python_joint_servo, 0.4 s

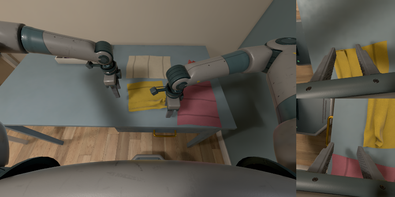R joints 81 31 -103 132 -108 82 13, 410 -104 939, 1 0 -100, 100 0 1, 59. L joints 95 37 -115 116 84 -69 -6, 521 175 954, 0 0 -100, 100 8 0, 50. Torso joints 806. Base. Head 0 58. Camera 124 1 1516, 53 0 -85, 0 -100 0
right.servo_j([1.416, 0.548, -1.799, 2.302, -1.890, 1.435, 0.222])
right.gripper.move(0.059)
left.servo_j([1.657, 0.652, -2.000, 2.032, 1.460, -1.205, -0.103])
left.gripper.move(0.050)
torso.move(0.806)
base.move(0.000, 0.000, 0.000)
head.move(0.000, 1.012)

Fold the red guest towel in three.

right.servo_j([1.415, 0.553, -1.800, 2.293, -1.887, 1.430, 0.208])
left.servo_j([1.654, 0.645, -1.999, 2.019, 1.465, -1.205, -0.110])
base.move(0.051, -0.037, -0.002)
head.move(0.002, 1.011)
